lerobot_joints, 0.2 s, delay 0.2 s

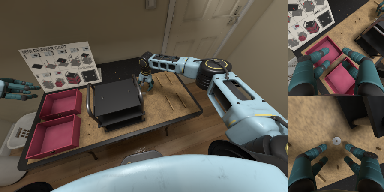R joints 82 21 -98 66 88 -77 -19, 564 -107 71, 1 2 -100, 42 91 2, 41, tips 19 -28 131, 19 29 131, -19 29 131, -19 -29 131. L joints 122 98 -108 108 104 -72 66, 469 410 277, 47 -33 -82, -57 -82 0, 30, tips 19 22 131, 19 -24 131, -19 -23 131, -19 22 131. Torso joints 649. Base. Camera 125 -12 599, 56 -11 -82, -19 -98 0
{"right_j1.pos": 82.5, "right_j2.pos": 20.5, "right_j3.pos": -97.7, "right_j4.pos": 65.8, "right_j5.pos": 88.0, "right_j6.pos": -76.7, "right_j7.pos": -19.4, "right_grip.pos": 37, "right_thumb_x.pos": 18.6, "right_thumb_y.pos": -28.4, "right_thumb_z.pos": 130.6, "right_index_x.pos": 18.6, "right_index_y.pos": 29.0, "right_index_z.pos": 130.8, "right_middle_x.pos": -18.6, "right_middle_y.pos": 28.6, "right_middle_z.pos": 131.0, "right_ring_x.pos": -18.6, "right_ring_y.pos": -29.1, "right_ring_z.pos": 131.0, "left_j1.pos": 121.9, "left_j2.pos": 97.5, "left_j3.pos": -108.0, "left_j4.pos": 108.2, "left_j5.pos": 104.3, "left_j6.pos": -71.8, "left_j7.pos": 65.7, "left_grip.pos": 27, "left_thumb_x.pos": 19.0, "left_thumb_y.pos": 22.4, "left_thumb_z.pos": 131.3, "left_index_x.pos": 18.6, "left_index_y.pos": -23.6, "left_index_z.pos": 131.3, "left_middle_x.pos": -18.6, "left_middle_y.pos": -23.0, "left_middle_z.pos": 131.2, "left_ring_x.pos": -18.6, "left_ring_y.pos": 22.4, "left_ring_z.pos": 130.6, "t1.pos": 649.1, "forward.pos": 0.0, "left.pos": 0.0, "turn_left.pos": 0.0}

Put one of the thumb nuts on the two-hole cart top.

{"right_j1.pos": 81.4, "right_j2.pos": 17.4, "right_j3.pos": -97.9, "right_j4.pos": 61.1, "right_j5.pos": 87.4, "right_j6.pos": -76.1, "right_j7.pos": -21.7, "right_grip.pos": 37, "right_thumb_x.pos": 18.6, "right_thumb_y.pos": -28.6, "right_thumb_z.pos": 130.6, "right_index_x.pos": 18.6, "right_index_y.pos": 29.1, "right_index_z.pos": 130.8, "right_middle_x.pos": -18.6, "right_middle_y.pos": 28.7, "right_middle_z.pos": 130.7, "right_ring_x.pos": -18.6, "right_ring_y.pos": -28.6, "right_ring_z.pos": 131.0, "left_j1.pos": 121.9, "left_j2.pos": 97.5, "left_j3.pos": -108.1, "left_j4.pos": 108.1, "left_j5.pos": 104.4, "left_j6.pos": -71.8, "left_j7.pos": 65.7, "left_grip.pos": 27, "left_thumb_x.pos": 19.0, "left_thumb_y.pos": 22.6, "left_thumb_z.pos": 131.3, "left_index_x.pos": 18.6, "left_index_y.pos": -23.1, "left_index_z.pos": 131.5, "left_middle_x.pos": -18.6, "left_middle_y.pos": -23.6, "left_middle_z.pos": 131.3, "left_ring_x.pos": -18.6, "left_ring_y.pos": 22.6, "left_ring_z.pos": 130.6, "t1.pos": 649.1, "forward.pos": 0.0, "left.pos": 0.0, "turn_left.pos": 0.0}
